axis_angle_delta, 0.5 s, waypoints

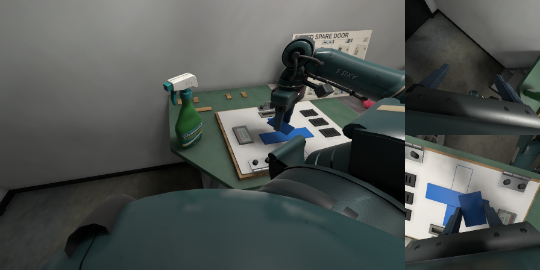R 236 -440 96, -26 -3 -96, -15 99 1, 49. L 396 302 309, 46 7 -88, 14 -99 -1, 105. Base. Head -31 49. Camera 96 -40 418, 56 -34 -76, -52 -86 0

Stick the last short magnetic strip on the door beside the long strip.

right position: -6.3 -2.6 -0.9; rotation: -0.02 0.01 -1.00 22.1; gripper: 3.6
left position: 0.0 0.0 0.0
base: 0.0 0.0 0.0
